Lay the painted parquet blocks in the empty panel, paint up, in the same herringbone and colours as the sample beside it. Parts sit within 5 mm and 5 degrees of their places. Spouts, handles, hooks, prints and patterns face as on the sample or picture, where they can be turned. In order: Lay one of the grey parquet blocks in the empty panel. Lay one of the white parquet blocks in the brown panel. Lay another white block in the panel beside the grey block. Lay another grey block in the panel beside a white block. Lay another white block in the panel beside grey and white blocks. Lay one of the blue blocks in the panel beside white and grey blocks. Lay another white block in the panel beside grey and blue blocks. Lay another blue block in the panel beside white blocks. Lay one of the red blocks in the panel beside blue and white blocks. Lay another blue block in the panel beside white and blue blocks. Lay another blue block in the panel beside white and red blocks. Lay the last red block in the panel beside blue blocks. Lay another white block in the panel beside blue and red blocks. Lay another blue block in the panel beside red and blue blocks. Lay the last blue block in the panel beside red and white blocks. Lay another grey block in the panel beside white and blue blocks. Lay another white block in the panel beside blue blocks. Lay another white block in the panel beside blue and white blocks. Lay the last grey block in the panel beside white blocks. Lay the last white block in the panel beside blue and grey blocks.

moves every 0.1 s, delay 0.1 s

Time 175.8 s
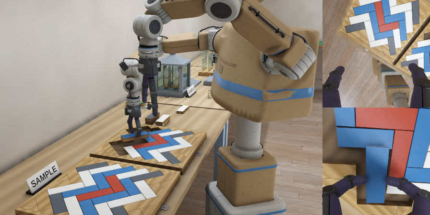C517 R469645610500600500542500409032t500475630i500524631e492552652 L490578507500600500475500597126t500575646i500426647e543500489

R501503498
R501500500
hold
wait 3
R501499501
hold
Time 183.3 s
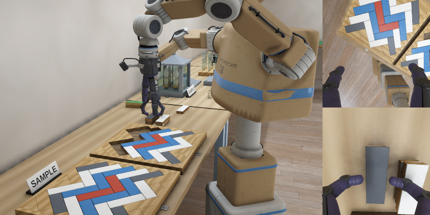C517 R488653702500600500593500464046t500468631i500531630e531549707 L490578508500600500475500597126t500575646i500426647e543500488

Rt500503500i500495500
Rt500506500i500495500
Ri500495500
Ri500495500
Rt500500499i500497499
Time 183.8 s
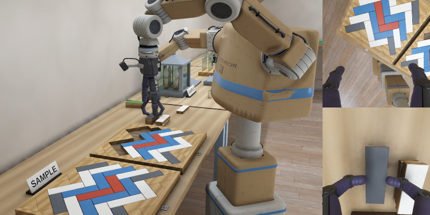C517 R488653702500600500593500464034t500474630i500525631e531549707 L490578508500600500475500597126t500575646i500426647e543500488

Rt500501499i500495498
R501498499
R501494499t500503499i500494498
R501488498t500504499
R499480491500498500500t500505498i500494498
R497476482500496500500i500493497
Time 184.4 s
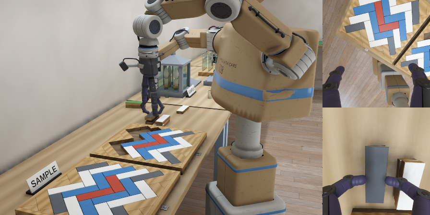C517 R488650701500600500593500464033t500474630i500523630e532548707 L490578508500600500475500597126t500575646i500426647e543500489

R492481468500494500500t500506498i500492497
R489491456500491500500i500491496e474496487
R487496450500490500500t500507497i500490496
R487497448500490500500t500508497i500489496
R488499448500489500500i500488495
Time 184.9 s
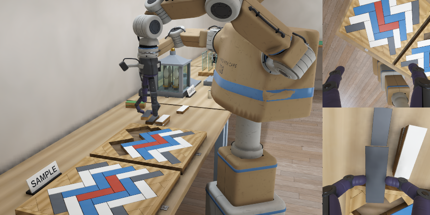C517 R481643680500600501598501478032t500474630i500523631e524546703 L490578507500600500475500597126t500575646i500426647e543500489

R487498448499489500500
R487498449499490500500t500509496i500486494
R488499449500490500500t500510495i500485493
R488498449500490500500e471499461
R487498449499489500500e472500458
